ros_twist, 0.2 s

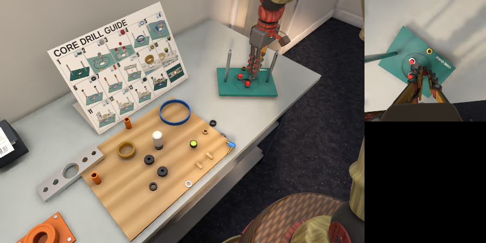R 531 -424 67, 0 0 -100, -8 -100 0, 13. Camera 170 294 700, 46 -42 -78, -69 -72 -1

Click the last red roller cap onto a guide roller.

twist: {linear: {x: 0.003, y: 0.008, z: -0.001}, angular: {x: 0.00, y: 0.00, z: 0.00}}
gripper: {position: 0.007}
